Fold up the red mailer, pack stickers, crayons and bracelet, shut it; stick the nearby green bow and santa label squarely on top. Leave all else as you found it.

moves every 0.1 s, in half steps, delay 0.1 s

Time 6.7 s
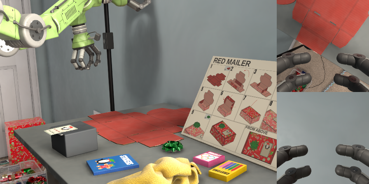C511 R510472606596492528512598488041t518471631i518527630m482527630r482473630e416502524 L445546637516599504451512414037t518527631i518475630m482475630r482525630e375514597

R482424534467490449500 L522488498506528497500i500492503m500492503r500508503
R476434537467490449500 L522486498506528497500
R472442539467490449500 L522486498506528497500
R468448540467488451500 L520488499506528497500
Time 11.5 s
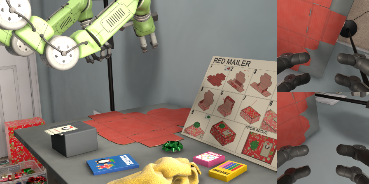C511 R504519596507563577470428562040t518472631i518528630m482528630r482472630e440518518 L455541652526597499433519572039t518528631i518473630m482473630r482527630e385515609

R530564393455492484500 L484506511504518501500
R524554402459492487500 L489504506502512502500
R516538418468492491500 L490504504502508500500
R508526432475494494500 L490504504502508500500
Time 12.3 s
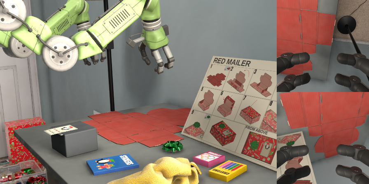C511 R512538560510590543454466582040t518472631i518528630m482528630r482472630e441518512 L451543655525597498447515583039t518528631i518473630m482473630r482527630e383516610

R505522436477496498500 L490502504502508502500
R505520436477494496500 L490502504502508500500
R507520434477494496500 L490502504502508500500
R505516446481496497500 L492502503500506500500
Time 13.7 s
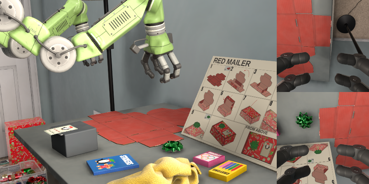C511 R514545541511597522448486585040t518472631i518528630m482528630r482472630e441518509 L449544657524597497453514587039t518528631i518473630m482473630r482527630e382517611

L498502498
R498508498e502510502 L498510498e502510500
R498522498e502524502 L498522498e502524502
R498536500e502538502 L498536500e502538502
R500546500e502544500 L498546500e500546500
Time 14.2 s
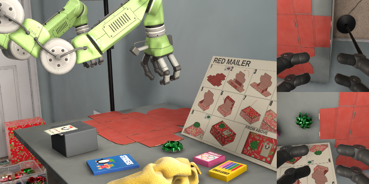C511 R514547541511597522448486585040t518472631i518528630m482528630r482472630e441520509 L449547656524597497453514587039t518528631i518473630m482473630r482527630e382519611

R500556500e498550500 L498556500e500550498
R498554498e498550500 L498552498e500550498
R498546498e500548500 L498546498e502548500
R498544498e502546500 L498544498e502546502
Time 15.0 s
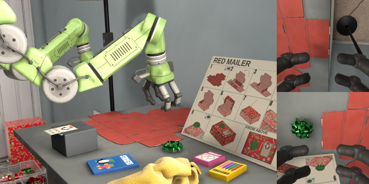C511 R514568541511597522448486585040t518472631i518528630m482528630r482472630e441540509 L448568657524597497453514587039t518528631i518473630m482473630r482527630e382539610

R498544500e502546502 L498544498e502544500
R498546498e502546500 L498546498e500546500
R498542498e502544500 L498542500e502546502
R500534498e504540501 L498534500e505542503
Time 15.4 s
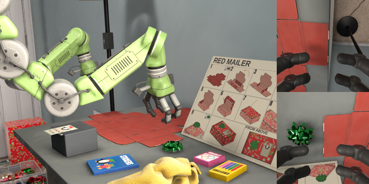C511 R514577541511597522448486585040t518472631i518528630m482528630r482472630e441550509 L449577657524597497453514587039t518528631i518473630m482473630r482527630e382549610

R500522498e506532501 L498522498e505532503
R498510498
R498500500
L498500498
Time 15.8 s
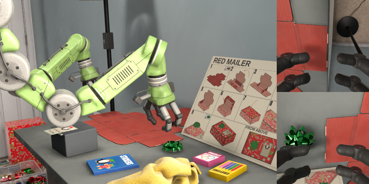C511 R515583541511597522448486585040t518472631i518528630m482528630r482472630e441556509 L449582657525597498453514587039t518528631i518473630m482473630r482527630e382555611

hold
hold
R508514513 L511514506
R517528526 L523528514
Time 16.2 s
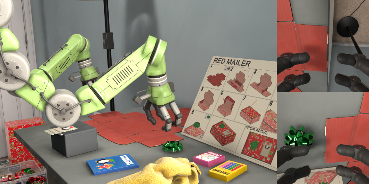C511 R514582541511597522448486585040t518472631i518528630m482528630r482472630e441556509 L449582657525597497453514587039t518528631i518473630m482473630r482527630e382555611

R520534531 L529534517502500500500
R520532531 L529534517
R520532531 L527534516
R520532531 L527532516
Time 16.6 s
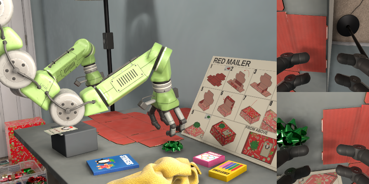C511 R518588546510597522448486585040t518472631i518528630m482528630r482472630e444556512 L454588659524597498453514587039t518528631i518473630m482473630r482527630e385555613

R520532531 L529532515
R520532531 L527532516
R514528524 L518528511
R509522515 L511522506
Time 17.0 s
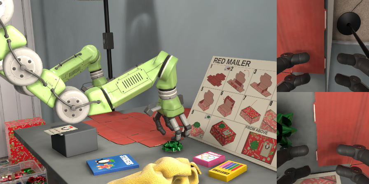C511 R523596554510597522448486585040t518472631i518528630m482528630r482472630e447555515 L460596663524597498453514587039t518528631i518473630m482473630r482527630e389554615

R501518506 L504516501
R498516500 L500510500
R496516501 L498512498i500499501
Li500499502
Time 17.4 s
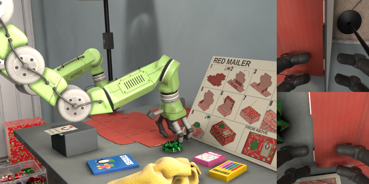C511 R525599556511597522448487585039t518473629i518528630m482528630r482472630e447554515 L462599664525597498453514587039t518528631i518473629m482473630r482527630e390553616

R496514501t500498503
Rt500498504 Li500498503
R494514503t500497504 L498508498i500498504
R490512510t500497505 L495504497
R483510517t500497505 L495500497i500498504
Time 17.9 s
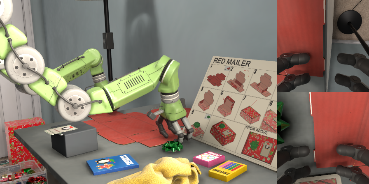C511 R525599556511597521448488585039t518474628i518528630m482528630r482472630e448554516 L462599664525597498453514587039t518528631i518473629m482473630r482527630e390553616

R479510522t500498505 L495500495i500497504
R478512524
R478512524 L497502496
R476512525t500503502 Li500496502
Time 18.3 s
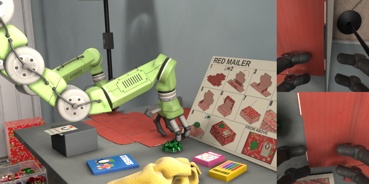C511 R523598559512597521448488585044t518468632i518528630m482528630r482472630e446555517 L462599664525597498453514587038t518528631i518474631m482473630r482527630e389554615

R478510524t500505502
R480510524 Li500495502
R485510517t500506501
Rt500507500
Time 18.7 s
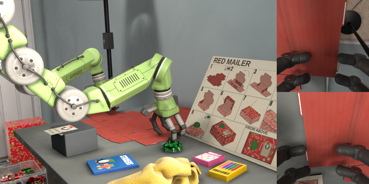C511 R520598563512597521448488585044t518468632i518528630m482528630r482472630e445555518 L462599664525597498453514587040t518529631i518473631m482473630r482527630e389554616

Rt500508499
R491510506t500509499 Lt500497499i500497501
R491506506t500510499 L499498496t500496499
R491502506 L499494494
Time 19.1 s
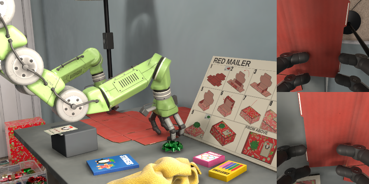C511 R519598564511597521448488585044t518468632i518528630m482528630r482472630e444555518 L461599664524597498453513588043t518530631i518471631m482473630r482527630e389554616

R491496506t500510498 L501490494t500495499
R490492504t500510497 L501486492t500497500i500507497m500505498r500495498
R490486504t500510496 L498482490i500508496
R489480504t500510495 L498480486
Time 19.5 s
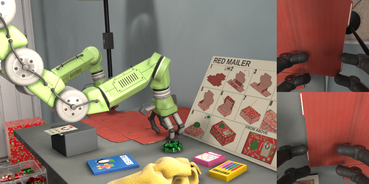C511 R518597564511597521448487584042t518470633i518528630m482528630r482472630e444556518 L461597664524597498453513588045t518534633i518473631m482475629r482525629e389554615

R485476505t500510495 L497478484
R483474507 L499476482
R481474509 L500474478
R480472514t500509496 L502472475
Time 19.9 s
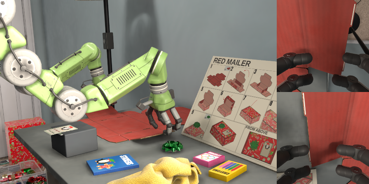C511 R516592564511597522448487585040t518473631i518528630m482528630r482472630e443555518 L460592662524597499454513588044t518537633i518477628m482477628r482523628e389554615

R477474518t500506497 L503474473t500492498i500502500m500502500r500498500
R481470518t500495501 L506470475t500496497m500501500r500499500
R483474519t500492502 L509472472t500499499i500495502m500494502r500506502
R484476523t500493502 L512476474
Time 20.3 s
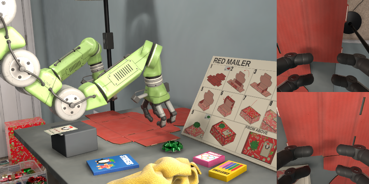C511 R513587567511597522448487585033t518479628i518528630m482528630r482472630e442555520 L461587658525597498453513587033t518528631i518478628m482478628r482522628e389553613

R484482523 L512482476
R487488520t500499501 L510488478
R492494512 L506492487
R498498500 L500498498
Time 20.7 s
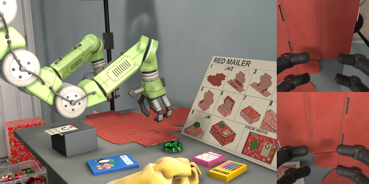C511 R510584572511597522448486585040t518472630i518528630m482528630r482472630e442553522 L464583653525597498453513587039t518528630i518473630m482472630r482528630e391552611

R507506481 L489506516
R516514465 L481514532
R521520458 L476520539
R522518462 L478518536
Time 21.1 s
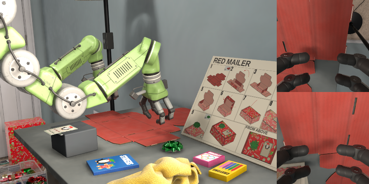C511 R512585568511597522448486585040t518472631i518528630m482528630r482472630e442554521 L462585657525597498453514587039t518528630i518473630m482472630r482528630e390552613

R520500484503500495500 L496500525503500495500
R520480511505500491500 L520480511507500491500
R526480542504500489500 L551480499507500491500
R532492566504500489500 L574492493505500491500
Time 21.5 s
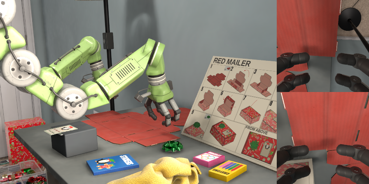C511 R517585567514596524448486584040t518472631i518528630m482528630r482472630e444554519 L463585661528596500454513588039t518528630i518473630m482472630r482528630e389552615

R531506574505500491500 L579506490505500491500
R524514569505500493500 L571514486505500493500
R509524549 L548524482
R497528529 L525528479
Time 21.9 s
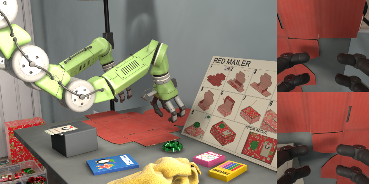C511 R523587582519595527447487584040t518472631i518528630m482528630r482472630e448550526 L479587659532595503455513588039t518528630i518473630m482472630r482528630e397549615

R492522512 L505522485502500498500
hold
hold
hold
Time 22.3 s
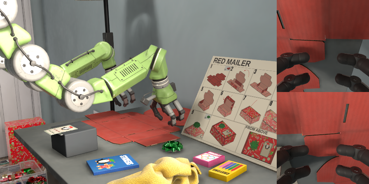C511 R522590584519594527447487584040t518472631i518528630m482528630r482472630e447550527 L481590657533594503455513588039t518528630i518473630m482472630r482528630e397549613

hold
hold
R482498465498500502500 L464498500498500502500
R465498427495500507500 L430498504495498507500
R469502404493500509500 L413502511495498509500
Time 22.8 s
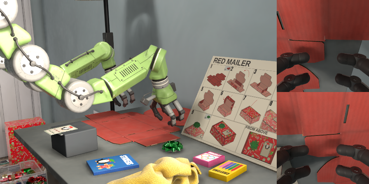C511 R522590584519594527447487584040t518472631i518528630m482528630r482472630e446551526 L481590657533594503455513588039t518528630i518473630m482472630r482528630e396550613

R489506402495500509500 L416506521495500509500
R504518408495500509500 L428518527493500509500
R510524419495500509500 L444524528495500509500
R508530450 L469530518
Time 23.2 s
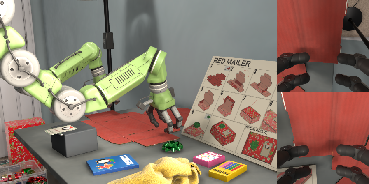C511 R518592563513596524448486584040t518472631i518528630m482528630r482472630e443555517 L462592661527596500453513587039t518528630i518473630m482472630r482528630e388554613

R501532482 L487528504
R497526496 L496522499
R498516500 L498514498500500500500
R493508505 L500506498
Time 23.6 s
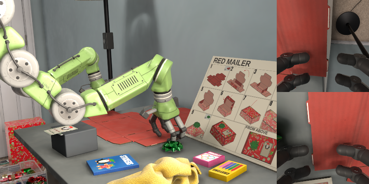C511 R519598556511597523448486584040t518472630i518528630m482528630r482472630e443557514 L458598663525597499453513587039t518528630i518473630m482472630r482528630e386555614

R488506514 L501500496
R487506519
R487506520 L500500498
R485504521t500500502
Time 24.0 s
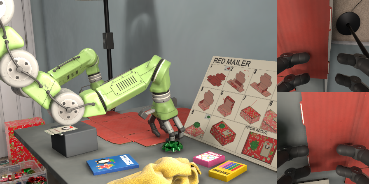C511 R518599558511597522448487585040t518472629i518528630m482528630r482472630e442557515 L458599663525597499453513587039t518528630i518473630m482472630r482528630e386555613

R485504519e495508507
R485506519e495508507
R487506519t500501502e495506507
R490506514e495502505
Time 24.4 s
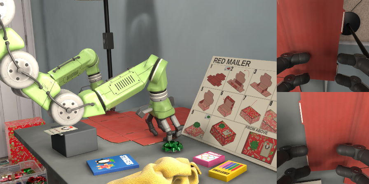C511 R516598562512597522448487585041t518471630i518528630m482528630r482472630e441558517 L458599663525597499453513587039t518528631i518473630m482472630r482528630e386556613

Re496502501 Lt500498500
Rt500504501
Lt500497499
Rt500505500 Lt500496499
Rt500506500
Rt500507500 Lt500495499
R493504505 L502496498
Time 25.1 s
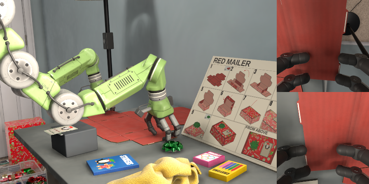C511 R515598563512597521448488585043t518469631i518528630m482528630r482472630e441557517 L458599663525597499453513587041t518530631i518473630m482472630r482528630e386556614

R493498505t500507500 L504492497
R495494505t500508499 L504488497t500495499
R495490505 L504486497
R495486507 L505484495t500493498
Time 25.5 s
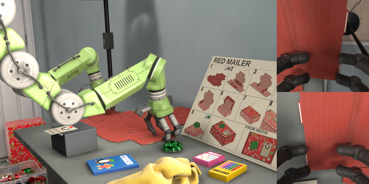C511 R515598563511597522448487584042t518470633i518528630m482528630r482472630e441557517 L458597664524597499453513588041t518530631i518473630m482472630r482528630e386556614

R495480507t500508497 L505480491
R495478509 L504478489
R494474511t500509495 L506478487t500492497
R490470514 L509474484
